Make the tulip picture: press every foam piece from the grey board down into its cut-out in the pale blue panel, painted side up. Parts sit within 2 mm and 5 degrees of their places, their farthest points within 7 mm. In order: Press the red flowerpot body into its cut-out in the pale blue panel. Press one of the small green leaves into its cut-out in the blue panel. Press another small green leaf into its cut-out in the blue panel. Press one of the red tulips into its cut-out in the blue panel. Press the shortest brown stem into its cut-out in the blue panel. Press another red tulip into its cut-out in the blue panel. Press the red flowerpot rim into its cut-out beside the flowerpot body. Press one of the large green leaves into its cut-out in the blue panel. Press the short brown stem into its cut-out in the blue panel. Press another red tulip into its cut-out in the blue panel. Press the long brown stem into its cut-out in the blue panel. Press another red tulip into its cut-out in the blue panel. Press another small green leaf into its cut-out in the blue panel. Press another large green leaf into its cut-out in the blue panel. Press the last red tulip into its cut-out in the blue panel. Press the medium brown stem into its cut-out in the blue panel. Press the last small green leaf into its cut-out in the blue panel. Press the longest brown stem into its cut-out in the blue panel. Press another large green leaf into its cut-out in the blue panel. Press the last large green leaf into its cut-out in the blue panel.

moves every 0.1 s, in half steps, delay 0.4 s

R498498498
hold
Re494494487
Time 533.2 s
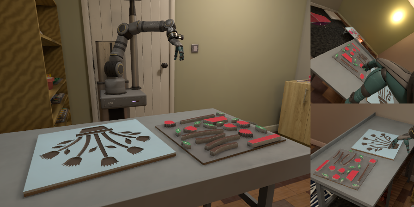C514 R538507534500600500527500404081t513490603i518589604m503590605e455463589

R498500498
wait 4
B504503501
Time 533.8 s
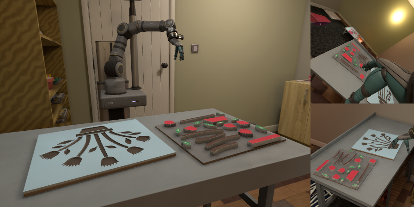C514 R538507534500600500527500404081t513490603i518589604m503590605e455463588

B513511503
B524521505
B535529507
B542535509
B546539510
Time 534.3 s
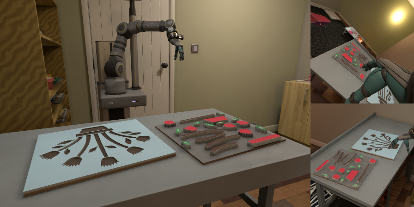C514 R538507534500600500528500404081t513490603i518589604m503590605e457463586

B546540510
B544538509
B538532508
B529525506
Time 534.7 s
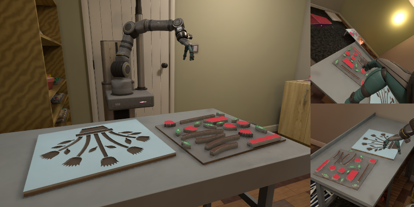C514 R556507525500600500530500405081t513490603i518589604m503590605e475463575

B518515504
hold
hold
hold
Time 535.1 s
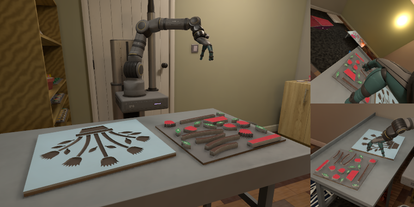C514 R577508515500600500532500405081t513490603i518589604m503590605e492462564

hold
hold
hold
hold
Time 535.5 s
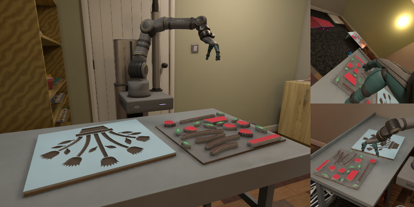C514 R580507514500600500533500405081t513490603i518589604m503590605e494462563

hold
R497494493500500498500
R497484487499500494500
R495470476498500487500
R493458462500500480500e470486476
R490450447499502475500e463482462
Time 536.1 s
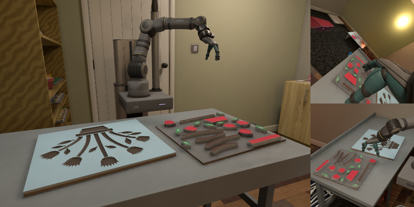C514 R580507514500600500533500405081t513490603i518589604m503590605e494462563

R490450431502502472500e459480449
R489462414504504470500e460480435
R492482400506504473500e467484424
R496514391509504477500e477490412
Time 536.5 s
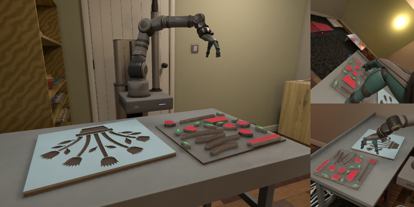C514 R580502510509600499532496405081t513490603i518589604m503590605e490461560

R503550386509504484500
R510590390510502492500e511504404
R514624399508502500500e531510408
R517656416507498507500e550518416
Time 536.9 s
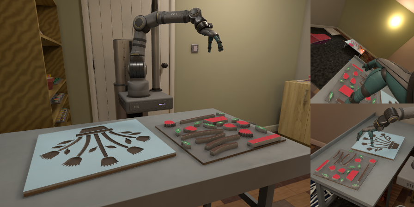C514 R579497496524597501530494405081t513490603i518589604m503590605e485458549

R516676432503496515500e563526429
R510684449498492522500e573530443
R503680464495490525500e579534461
R495664474491488527500e578534477
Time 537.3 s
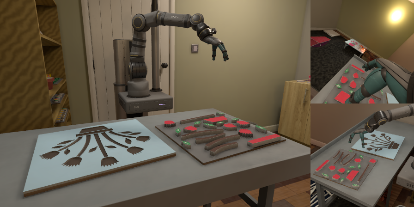C514 R581513480526596506529499404081t513490603i518589604m503590605e488459534

R489644483489486526500e573534490
R486618489489486522500e564530499
R485592493490488518500e552526504
R487566495493490515500e540518506
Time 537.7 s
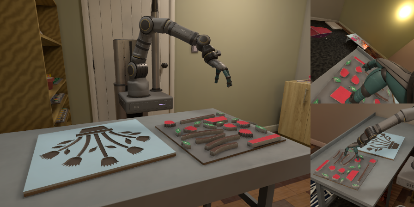C514 R582541473514599506533501406081t513490603i518589604m503590605e500464526

R491540496494494509500e525512505
hold
hold
hold
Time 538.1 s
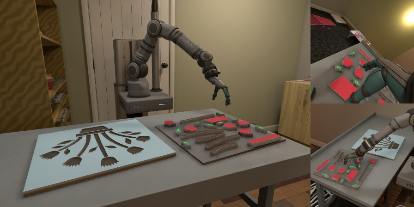C514 R580558472502600501540500408081t513490603i518589604m503590605e508468526

hold
hold
hold
R496498497
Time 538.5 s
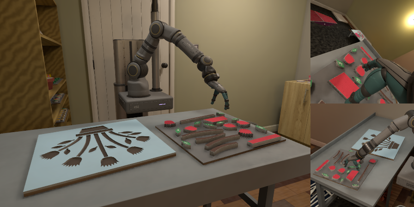C514 R579561471500600500541500409081t513490603i518589604m503590605e510469527

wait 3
R498508500t500501500i500499500m500499500
R498520500t500506501i500494501m500493500
R498540500t500511501i500489501m500488500
R498556500t500513501i500487501m500488500
R498556500t500505501i500497501m500499500
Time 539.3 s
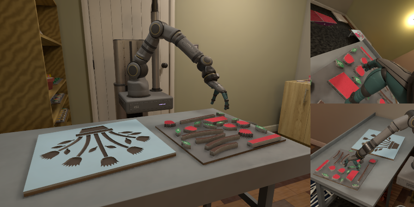C514 R579560471500600500541500409081t513490603i518589604m503590605e510469527

R498548500t501519500i500489500m500495500
Rt500503500i500498500
R498514500i500500499
Rt500503499i500498499m500497499
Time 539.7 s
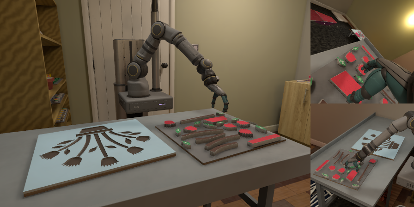C514 R579567471500600500541500409063t513501605i518576606m503578605e514472526

R498502500t500497499i500500499m500499500
hold
Ri500502500
hold
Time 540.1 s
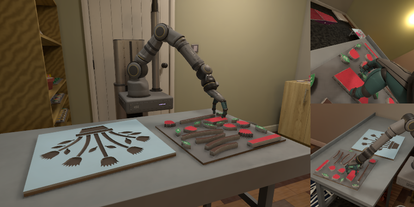C514 R579571471500600500541500409055t513507605i518574606m503574605e516473526

hold
R498500498
R498502498502500502500
R498508498
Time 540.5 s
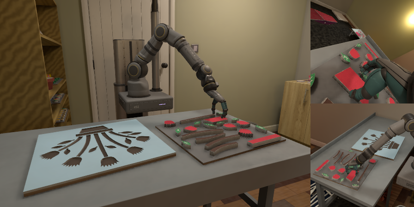C514 R579572471500600500541500409056t513505604i518574605m504574605e516473526

R498514498
R498520498
R498524498
R498524500
R498522500
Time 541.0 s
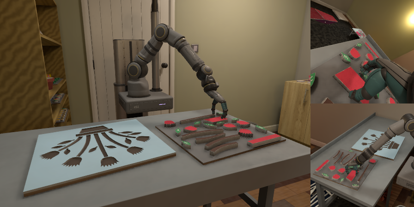C514 R579573471499600500541501409056t513505604i518574605m504574605e517474526

hold
hold
hold
hold
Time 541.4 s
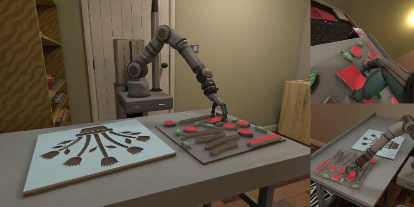C514 R579577471499600500541501409056t513505604i518574605m504574605e519476526

R498502498t500505500i500497500m500497500
R498504498t500507500i500494500m500495500
Rm500495500
R498502500t500502500i500499500m500499500
Rt500504500i500498500
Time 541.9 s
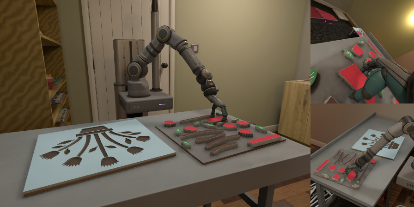C514 R579578471499600500541501409056t513505604i518574605m504574605e519476526

hold
Rt500505500i500497500m500499500
Rm500498500
hold
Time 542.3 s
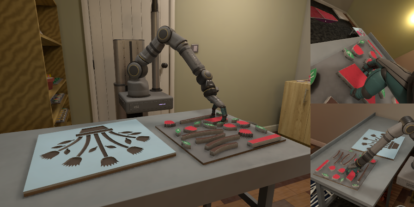C514 R579578471499600500541501409048t513509604i518570605m504570605e520476526

Ri500497500m500498500
R498498498
R498484498
R496466497500502500500
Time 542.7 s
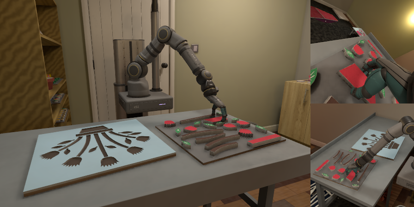C514 R579578471499600500541501409046t513511604i518569605m504570605e520476526

R486448497500512500500
R470440496500524500500
R451444492500536500500
R435456491500544500500
R423470488500550500500
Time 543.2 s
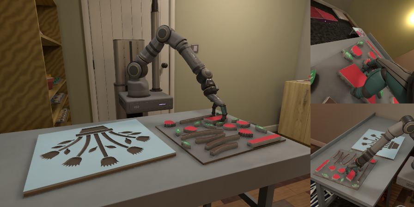C514 R578574471499600500540501408045t513512604i518569605m504569605e517474526

R415482487500552500500
R411490486500554500500
R411496486500552500500
R411498486500552500500t500504500i500497500m500498500
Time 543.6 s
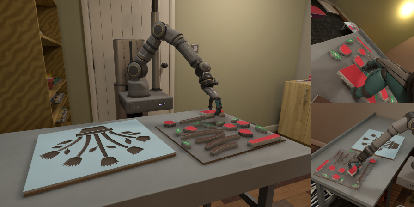C514 R570567470500600500519500402044t513512604i518568605m504569605e512470529

R411500484500552500500
R411498484500554500500
R411500484500554502500
R411500486500554502500
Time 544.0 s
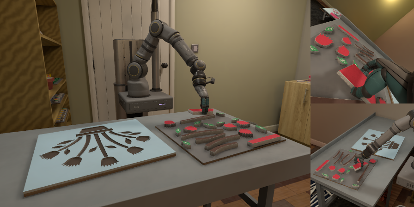C514 R556566468500600500491500400044t513512604i518568605m504569605e509467530

R411500486500552502500
R411498486500552500500
R411498486500552500500t500502500
R411500486500554500500
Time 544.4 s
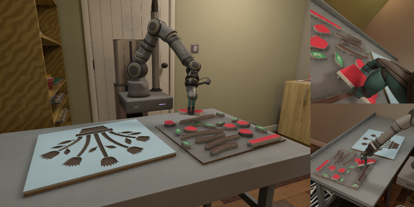C514 R543566465500600500463500407043t513513605i518568605m504568605e507466530

R411500486500554500500i500499500
R411500486500552500500t501501500
R411500486500552500500
R411498486500552500500
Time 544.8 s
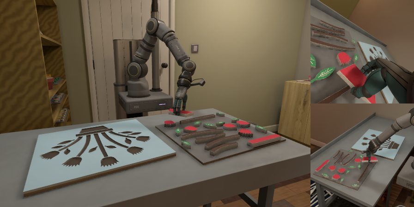C514 R529566463500600500438500421043t513512605i518567605m504568605e505465529

R411500486500554500500t500501500m500500499
R411500486502554500500
R413500484502552502500t499502500
R411498484500552502500t500504500i500498500
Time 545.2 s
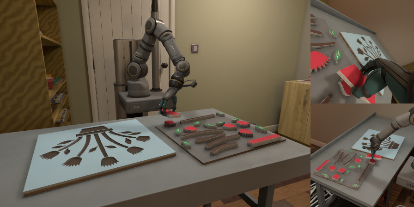C514 R515566461501600500419500442043t514512605i518567605m504568605e504465527

R413500486500552502500m500499501
R411498486500552500500i500497500
R413500486500554500500t500504499m500498500
R411500486500554500500
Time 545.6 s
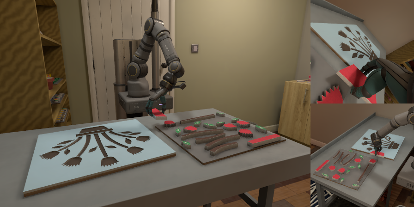C514 R502566459500600500406500467043t513512605i518567605m504568605e503466524

R411500486500552500500t500502500i500498500
R411500486500552500500t500502500m500499500
R411500486500552500500i500499500
R411500486500552502500t500502500
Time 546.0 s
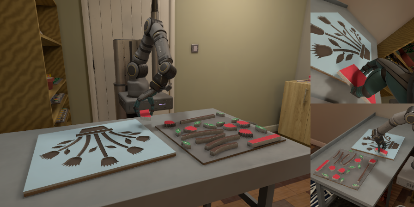C514 R488566457500600500400500496042t513513604i518567605m504568605e502468519

R411498486500552502500
R413498486500552502500
R413498486500552500500t500501500
R413500486500552500500
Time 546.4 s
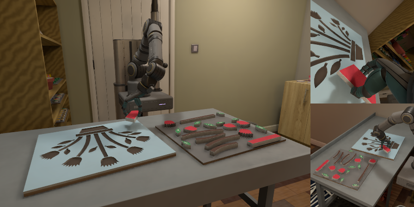C514 R474566455500600500403500524042t513512605i518567606m504567605e500470513

R411500486500552500500m500500499
R411502486500554500500
R411504486500554500500
R413508486500552500500t500503500m500499501
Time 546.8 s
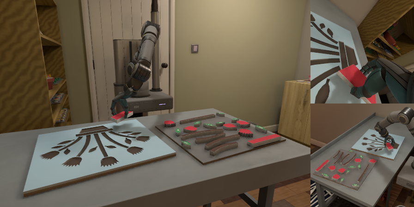C514 R461566453500600500413500550043t513512605i518567606m504567605e498474505

R415512487500552500500t500505500i500498500
R419520488500550500500
R427528489498546500500
R443534490500536500500t500502499m500499499
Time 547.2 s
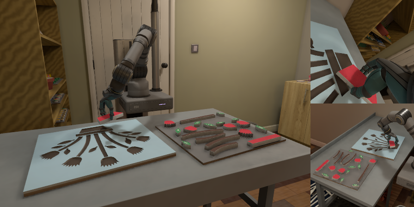C514 R447566450500600500432500573043t513512605i518567606m504568605e492481496

R460534494500522500500
R478526498500512500500i500498500
Rt500502500i500499500
R496506499
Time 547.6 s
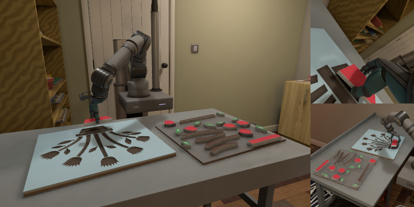C514 R435570449500600500452500588042t513513605i518567606m504568606e484489489

Rt500501500
hold
hold
hold
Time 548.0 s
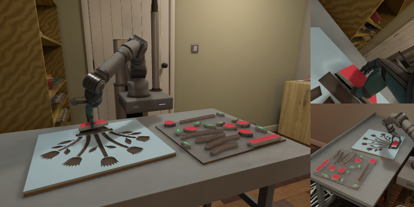C514 R433573448500600500457500590043t513512604i518567606m504568605e482492486

Rt500503500
hold
R502500500i500498499
hold
Ri500499500
hold
Rt501503500i500498500
Rm500499500
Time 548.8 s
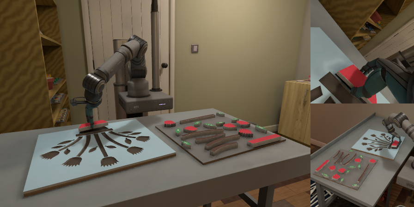C514 R433573448500600500457500590043t513512604i518567605m504568605e482492486

hold
R498500502
R496502507500502500500t500502500
R494504511500504500500i499499500
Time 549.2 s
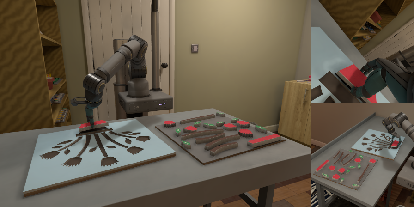C514 R433573448500600500457500590042t513512605i518567605m504568605e482492486

R494508511
R496510507i500499500
R499512504
R500514500t499502500
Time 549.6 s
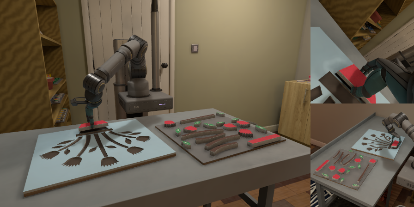C514 R433574449500600500457500590042t513512605i518567605m504567605e482492486

R500514500
R500514500
hold
hold
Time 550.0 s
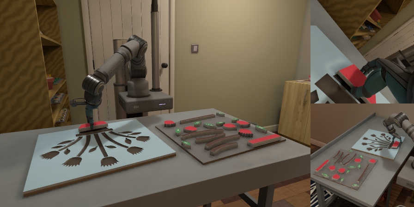C514 R432575450500600500458500591043t513512605i518567605m504567605e482492486

Rt501503500
hold
hold
R501496494500498500500t500502500
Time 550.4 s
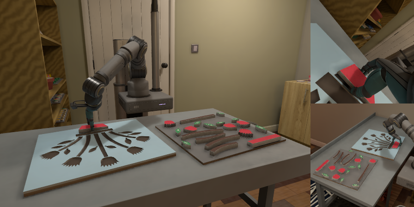C514 R432577450500600500458500591043t513512605i518567605m504568605e482493486

R504494491500496500500
R504498489
R504502493
R501504496
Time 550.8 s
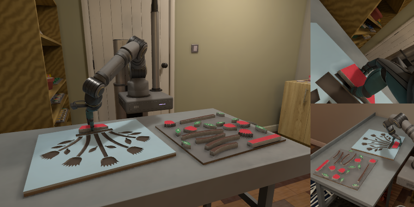C514 R432577450500600500458500591042t513512605i518567605m504568605e482493486

hold
hold
hold
hold
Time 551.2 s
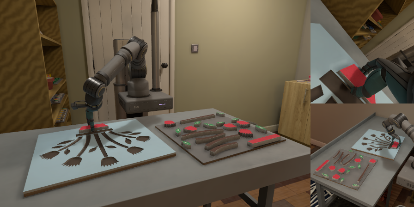C514 R433577449500600500457500590043t513512605i518567605m504568605e482494486

R500496502
R497494505
R497498505
R497502504
hold
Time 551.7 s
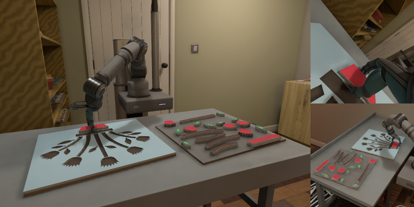C514 R433577449500600500457500590043t513512605i518567605m504568605e482494485

R500504500
hold
hold
hold
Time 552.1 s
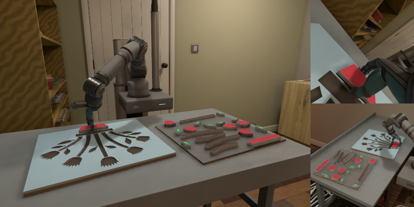C514 R432577449500600500457500590043t513512605i518567605m504568605e482493486

R500500502t500501500i500499500
Rt499500500i499500500m500499500
R497498504t500499500i500501500m500501500
Rt500498500i500502500m500502500
R498490502t500498500i500503500m500503500
R500482500t500497500i500504500m500504500
R502474498t500496500i500504500
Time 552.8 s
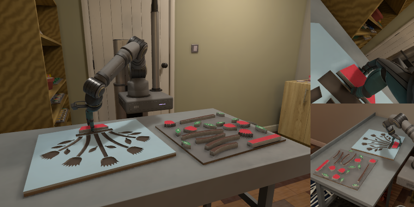C514 R432577449500600500457500590043t512511605i518567605m504567605e482493486

R505472495
R509478487i500501500m500501500
R515484478
R518492471
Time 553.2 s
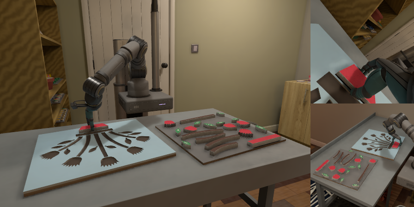C514 R432576450500600500457500590050t512509605i518571605m504571605e482492486

R521496468
R520500471
R517504477
R511510484
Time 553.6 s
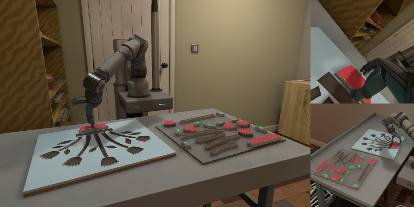C514 R434573448500600500457500590054t512506605i518573605m504572605e483492486

R506516491
R503520495
R500520498
R500520498
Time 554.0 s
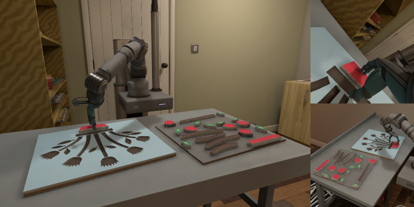C514 R437573443500600500457500590054t512506605i518573605m504572605e483495485

R500524498
R500522498m500501501
hold
R500508500
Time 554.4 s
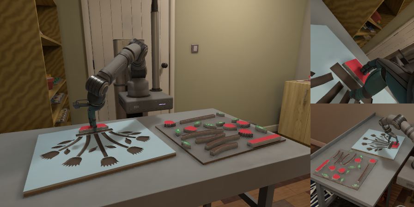C514 R437575443500600500457500590054t512506605i518573605m504572605e482497484

R500496502
R500482502
R500468500m500502502
R500460500m500501501
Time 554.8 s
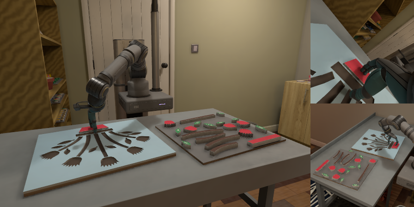C514 R437576442499600501457498590054t512506605i518573605m504572604e482498484

R500464500m500500499
R500474500m500499499
hold
hold
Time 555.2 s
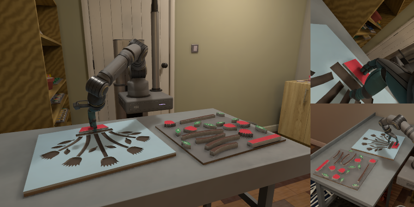C514 R437574443500600500457500590055t512506605i518573605m504574606e483495485

hold
hold
R515500505500494500500t500501500i500497500m500497500
R534500511500488500500t500507500i500495500m500492500
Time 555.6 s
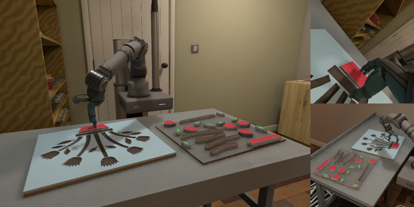C514 R437570443500600500457500590054t512506605i518573605m504573605e483494486

R567498522500476500500t500510500i500495500m500495500
R596496532500466500500i500495500m500495500e559442549
R620496541500456500500t500503500i500495500m500496500
R636496546500452500500i500499500m500499500
